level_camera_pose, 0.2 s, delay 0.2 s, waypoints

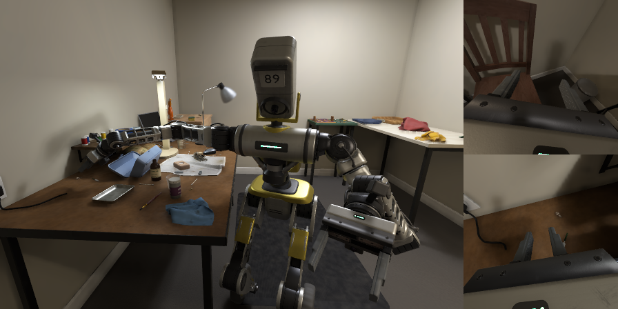R -673 342 963, -78 63 4, 6 0 100, 32. L 177 286 289, -58 39 -71, -77 0 63, 80. Base. Camera 424, 0 28 96, 100 0 0
R332585491422563504506500600032 L544571322442539429423500563080 B500500500

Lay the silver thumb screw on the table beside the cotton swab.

R316592503423564510513500599032 L544571322442539429423500564080
